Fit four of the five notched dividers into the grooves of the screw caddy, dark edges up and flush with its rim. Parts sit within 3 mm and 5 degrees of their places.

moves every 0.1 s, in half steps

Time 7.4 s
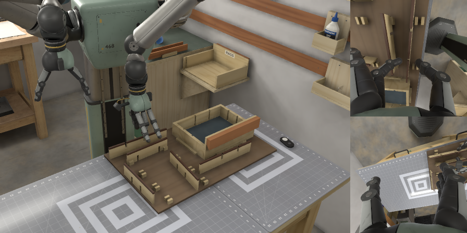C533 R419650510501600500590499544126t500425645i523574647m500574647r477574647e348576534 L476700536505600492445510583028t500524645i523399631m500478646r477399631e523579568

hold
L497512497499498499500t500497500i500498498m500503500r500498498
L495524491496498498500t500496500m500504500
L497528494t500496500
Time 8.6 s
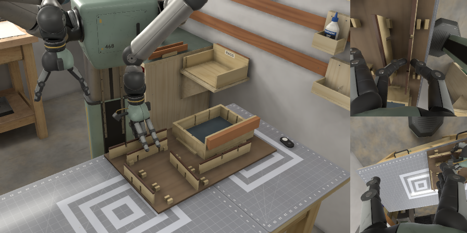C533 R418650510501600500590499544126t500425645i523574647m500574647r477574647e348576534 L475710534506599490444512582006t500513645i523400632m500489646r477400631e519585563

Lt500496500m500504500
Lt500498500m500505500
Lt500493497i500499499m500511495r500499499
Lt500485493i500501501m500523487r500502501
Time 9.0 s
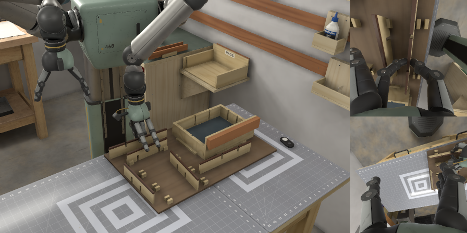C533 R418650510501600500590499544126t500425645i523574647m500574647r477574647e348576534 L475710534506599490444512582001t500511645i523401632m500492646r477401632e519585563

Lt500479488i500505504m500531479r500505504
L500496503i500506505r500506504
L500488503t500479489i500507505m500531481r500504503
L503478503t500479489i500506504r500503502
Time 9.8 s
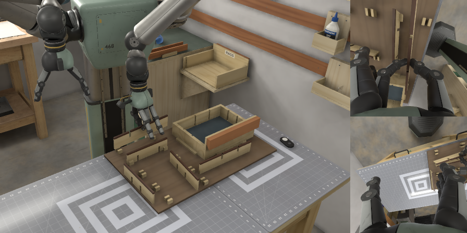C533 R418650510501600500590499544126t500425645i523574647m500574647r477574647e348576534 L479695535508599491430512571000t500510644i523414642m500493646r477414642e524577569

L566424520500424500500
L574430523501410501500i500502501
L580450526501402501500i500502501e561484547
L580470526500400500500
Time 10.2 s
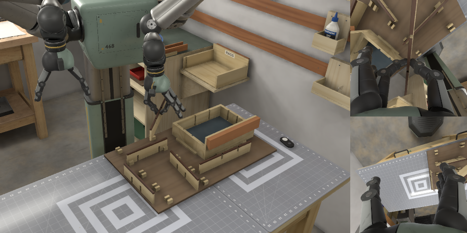C533 R419650510501600500590499544126t500425645i523574647m500574647r477574647e348576534 L495682540510599497401510511000t500510644i523418644m500493646r477416643e538571580

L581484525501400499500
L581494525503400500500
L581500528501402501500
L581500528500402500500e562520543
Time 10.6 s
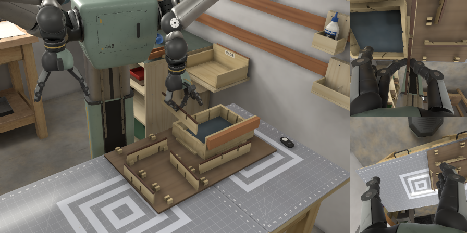C533 R418650510501600500590499544126t500425645i523574647m500574647r477574647e348576534 L513681545507600505420509440000t500510644i523419644m500493646r477416643e553574589

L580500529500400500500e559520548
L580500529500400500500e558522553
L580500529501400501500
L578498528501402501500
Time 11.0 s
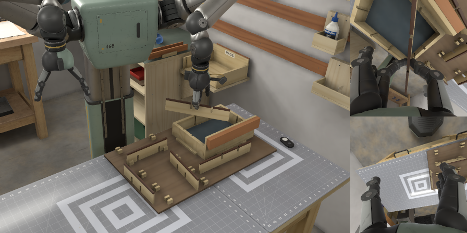C533 R418650510501600500590499544126t500425645i523574647m500574647r477574647e348576534 L530681551500600508483508402000t500509644i523419644m500492646r477416643e566579601

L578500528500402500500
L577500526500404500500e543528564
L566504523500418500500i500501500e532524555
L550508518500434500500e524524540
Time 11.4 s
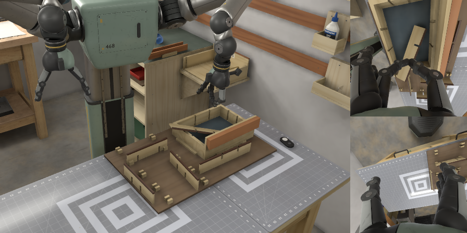C533 R419650510501600500590499544126t500425645i523574647m500574647r477574647e348576534 L546682556494600506548508413000t500507643i523420645m500496645r477416643e577586616

L527506511500466500500i500501500
L507502504501490499500i500502501
hold
Lt500483490i500502501m500526482
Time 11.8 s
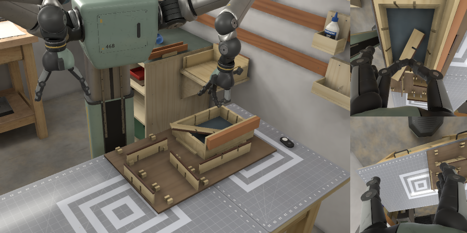C533 R419650510501600500590499544126t500425645i523574647m500574647r477574647e348576534 L548683557494600506556509418000t500507643i523422645m500496645r477416643e578588618

L499498501500498500500t500487492i500502501m500522486
L498498504500494500500t500500498i500493497m500506495
L494498503500484500500t500520502i500485491m500480502r500489493
L489500500503464497500t500527502i500478485m500465503r500482487
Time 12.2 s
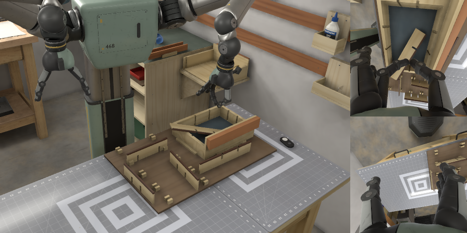C533 R419650510501600500590499544126t500425645i523574647m500574647r477574647e348576534 L548683557493600506564509424010t500515644i523413641m500488645r477412641e578588618

L483500497504442496500t500529502i500483488m500467503r500485489
L477498496506422497500r500492493
L475498496509408497500i500494496m500493500r500496496e499506487
L475498496510404499500m500498500r500496496e498504486
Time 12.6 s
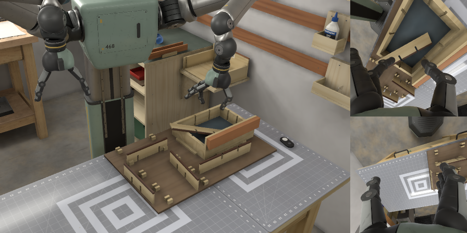C533 R419650510501600500590499544126t500425645i523574647m500574647r477574647e348576534 L543683555491599507596510475059t500539645i523398629m500462647r477401632e578590616

L472498496508402500500t500502500e502510490
L472498496508404503500m500501500e506514497
L475500496510404505500
L476498495508404506500i500498498
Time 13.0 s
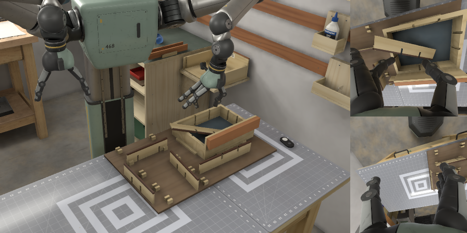C533 R419650510501600500590499544126t500425645i523574647m500574647r477574647e348576534 L537683554485599505588512546060t500539645i523399631m500462647r477398629e579592615

L475502496507402507500t500499500
L475506496505404509500e515526519
L473518498504402510500e515528522
L473542498501402510500e516538520
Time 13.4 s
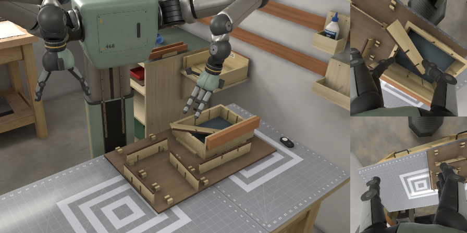C533 R419650510501600500590499544126t500425645i523574647m500574647r477574647e348576534 L531686552478597494534514593059t500539645i523399631m500462647r477398629e583598619

L476560498501408510500
L479568498500420508500
L483562499498438507500
L489540502497464506500
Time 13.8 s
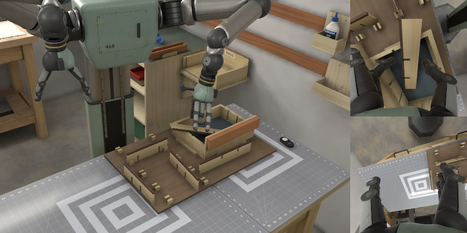C533 R419650510501600500590499544126t500425645i523574647m500574647r477574647e348576534 L527700551479596482481514597059t500539645i523399631m500462647r477398629e586608621

L494520503497482503500
L497506503
L497500503500498500500
hold
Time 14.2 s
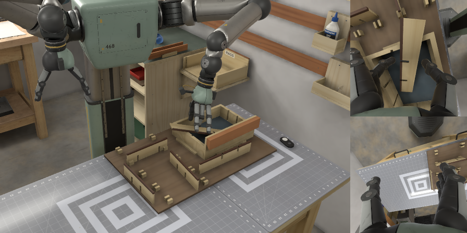C533 R419650510501600500590499544126t500425645i523574647m500574647r477574647e348576534 L527701551479596480476514596059t500539645i523399631m500462647r477398629e586610621

hold
L501504501
L500510503501500499500
L499514501
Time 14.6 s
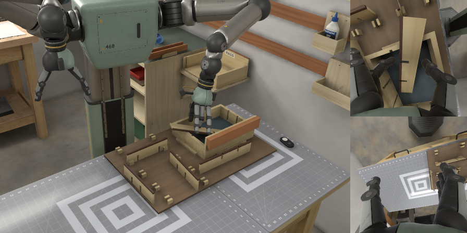C533 R419650510501600500590499544126t500425645i523574647m500574647r477574647e348576534 L527703551479596481476514596059t500539645i523399631m500462647r477398629e586611620

L494516500
L493518498
L496518498
L496516498
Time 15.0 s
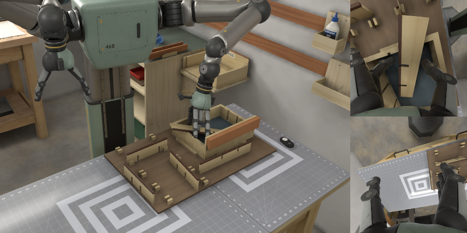C533 R419650510501600500590499544126t500425645i523574647m500574647r477574647e348576534 L526707551479596481476514596059t500539645i523399631m500462647r477398629e586612618

L496512501
L497506500
hold
hold
L500498503
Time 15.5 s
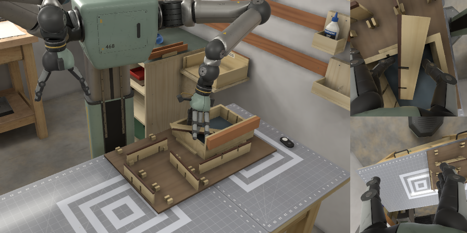C533 R419650510501600500590499544126t500425645i523574647m500574647r477574647e348576534 L525708550479596481476514596059t500539645i523399631m500462647r477398629e586613617

Lt500498500i500498498m500502499e499492499
Lt500495500m500505499
Lm500505500
Lt500495500i500498498m500505500
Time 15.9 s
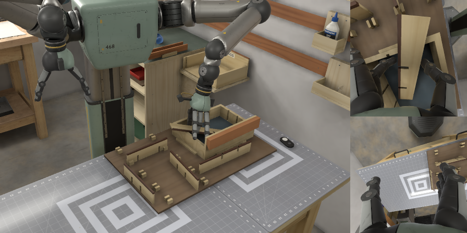C533 R419650510501600500590499544126t500425645i523574647m500574647r477574647e348576534 L526708550479596481476514596052t500536645i523399631m500466646r477398629e585612617

Lt500495500m500505500
Lt500495500m500505500
Lt500499500m500502500
Lt500496499i500499499m500507499r500502502
Lt500493498i500502501m500512497r500504504
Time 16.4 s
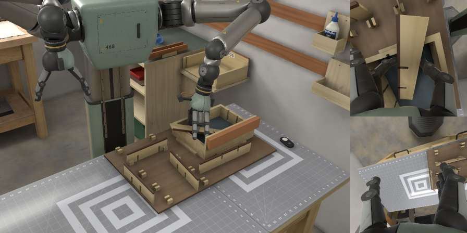C533 R419650510501600500590499544126t500425645i523574647m500574647r477574647e348576534 L526708550479596481476514596046t500533645i523401632m500469647r477398630e585612617

Lt500491498i500505504m500514497r500506505
Li500506505r500506505
Lt500491498i500505503m500514497r500506505
Li500503502r500506505
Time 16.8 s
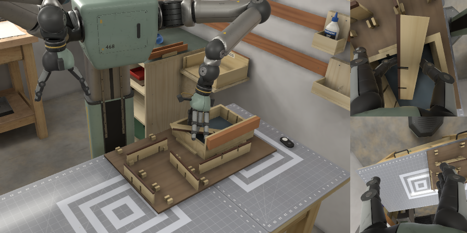C533 R419650510501600500590499544126t500425645i523574647m500574647r477574647e348576534 L526708550479596481476514596045t500532645i523409639m500470646r477405635e585612617

Li500502502r500507505
Li500506503
Li500503502
Li500501500r500503502
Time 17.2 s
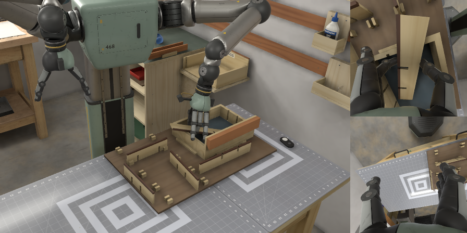C533 R419650510501600500590499544126t500425645i523574647m500574647r477574647e348576534 L526708550479596481476514596045t500532645i523416643m500470646r477412641e585612617

Lr500504502
L499496501
L499492501
L500488503r500504502
L500482503
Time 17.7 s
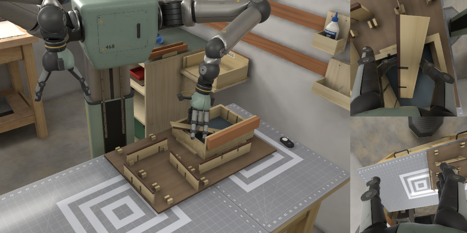C533 R419650510501600500590499544126t500425645i523574647m500574647r477574647e348576534 L526707550479596481476514596045t500532645i523417643m500470646r477417643e585612617

L500472503
L499464501r500503501
L499456501
L499448501r500503501
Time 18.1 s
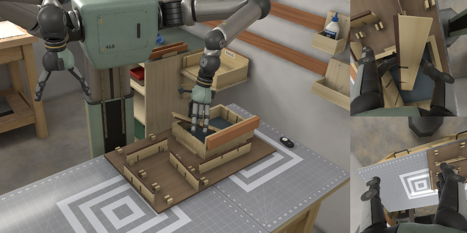C533 R419650510501600500590499544126t500425645i523574647m500574647r477574647e348576534 L525698550479596481476514596045t500532645i523417643m500470646r477420644e585609619

L499446501
L500448503
L500454503e496472507
L499460501
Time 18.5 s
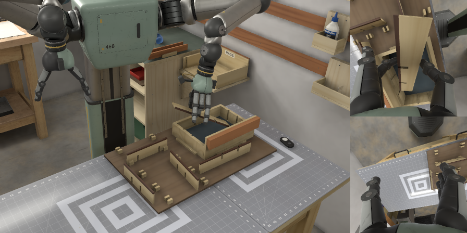C533 R419650510501600500590499544126t500425645i523574647m500574647r477574647e348576534 L526688550479596481476514596045t500532645i523417643m500470646r477422645e585604622

L499470501
L499478501
hold
L500494503
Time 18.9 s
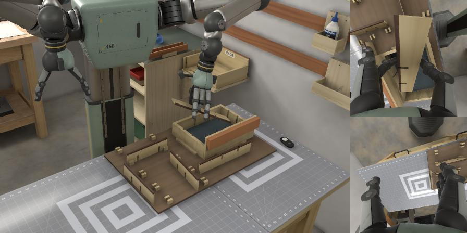C533 R419650510501600500590499544126t500425645i523574647m500574647r477574647e348576534 L525684550479596481476514596045t500532645i523417643m500470646r477422645e584601622

hold
hold
hold
L499494501
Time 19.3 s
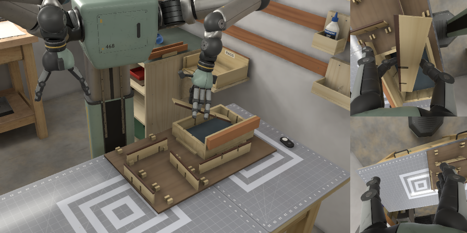C533 R419650510501600500590499544126t500425645i523574647m500574647r477574647e348576534 L525684550479596481476514596045t500532645i523417643m500470646r477422645e584601622

L499490501499502499500
L497476497496504498500
L492462491492508497500
L484454483485514495500
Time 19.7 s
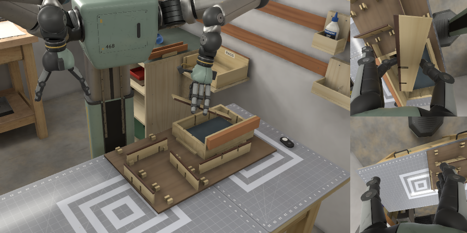C533 R419650510501600500590499544126t500425645i523574647m500574647r477574647e348576534 L524678549480595478481519596045t500532645i523417643m500470646r477422645e584599623

L478450474478520494500
L474450467471526492500
L471456464469528493500
L471462464466528496500e501498510
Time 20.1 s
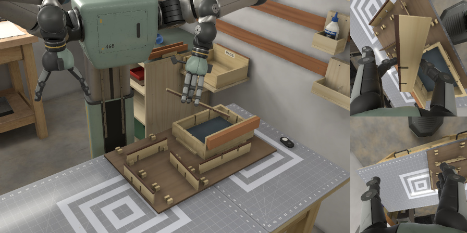C533 R419650510501600500590499544126t500425645i523574647m500574647r477574647e348576534 L518668541479590462501539592045t500532645i523417643m500470646r477422645e583597623

L471466464465530498500
L473470465466530502500
L474474464466528505500
L474478464466528505500
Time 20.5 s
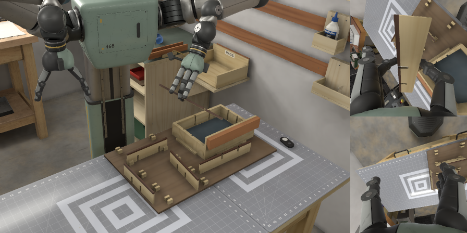C533 R419650510501600500590499544126t500425645i523574647m500574647r477574647e348576534 L512662532468578446519561577045t500532645i523417643m500470646r477422645e585600627

L474482464467528506500
L474486464467528509500
L476488465470528512500
L476490465471526513500
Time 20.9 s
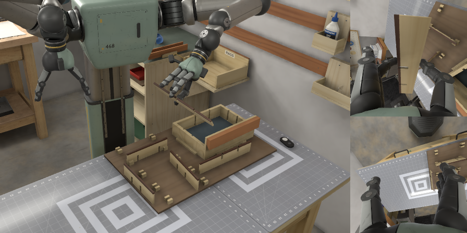C533 R419650510501600500590499544126t500425645i523574647m500574647r477574647e348576534 L506659523450562439529578555045t500532645i523417643m500470646r477422645e587608628

L476492465470526515500e503534492
L476494465471526516500
L476496465474526516500
L477498464474528519500
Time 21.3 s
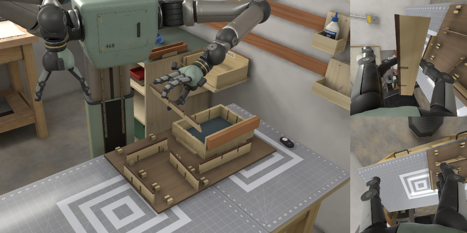C533 R419650510501600500590499544126t500425645i523574647m500574647r477574647e348576534 L501657515432542440528590533045t500532645i523417644m500470646r477422645e588615626

L477500464474526519500
L477500464475526520500
L474500464477526522500
L474502464480526522500
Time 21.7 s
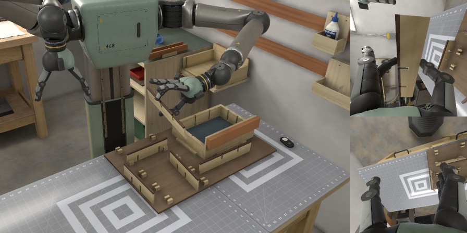C533 R419650510501600500590499544126t500425645i523574647m500574647r477574647e348576534 L495657507416521450518598511045t500532645i523417644m500470646r477422645e586624616

L476502465481524523500
L480500470485522522500
L484502477490518518500
L489500486491510511500
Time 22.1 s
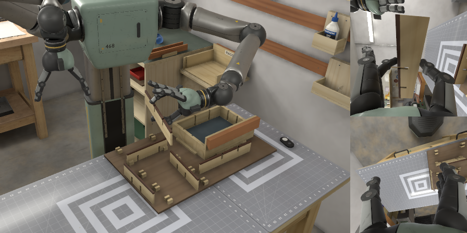C533 R419650510501600500590499544126t500425645i523574647m500574647r477574647e348576534 L491658500407504463504600500045t500532645i523417644m500470646r477422645e581633604

L495498494496504507500
hold
hold
hold
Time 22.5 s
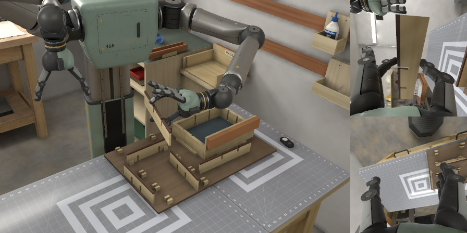C533 R419650510501600500590499544126t500425645i523574647m500574647r477574647e348576534 L491658500407502464502600499045t500532645i523417644m500470646r477422645e580635602

L499498501
hold
hold
Ri500502499r500502499
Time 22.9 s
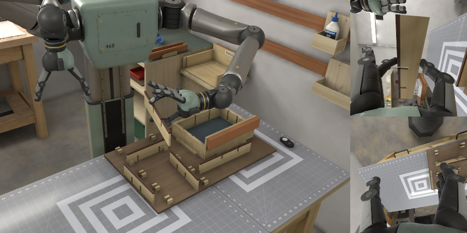C533 R419650510501600500590499544126t500425645i523574647m500574647r477574647e348576534 L490658500407502463502600499045t500532645i523417644m500470646r477422645e580635602

Ri500510496r500510496
Ri500517491r500517491
Ri500515492r500515492
Ri500520486r500520486
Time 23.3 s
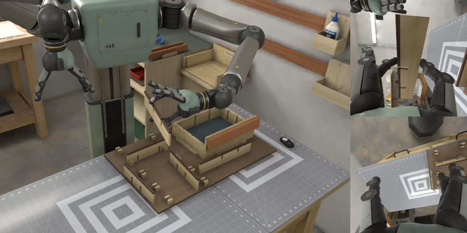C533 R419650510501600500590499544126t500425645i523590639m500574647r477590639e348576534 L490658500407502463502600499045t500532645i523417644m500470646r477422645e580635602

hold
hold
hold
hold
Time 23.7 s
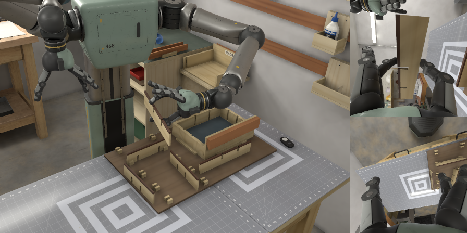C533 R419650510501600500590499544126t500424645i523602629m500574647r477602629e348576534 L490658500407502463502600499045t500532645i523417644m500470646r477422645e580635602

R503488503t500504500m500497500
R508474500t500507500m500493500
R520450495t500510500m500491500
R533428491501502499500t500510500m500490500
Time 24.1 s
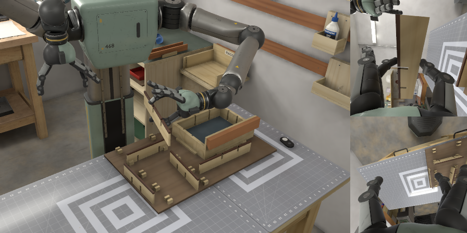C533 R421642509501600500590499544115t500433645i523602629m500565647r477602629e350572535 L490658500407502463502600499045t500532645i523417644m500470646r477422645e580635602

R546420490t500509500m500490500
R554422487500502497500t500508500m500489500e567440525
R557442485500502497500t500506499m500489499e570444525 Le499494493
R556464483500502497500t500506499m500489499e566458512
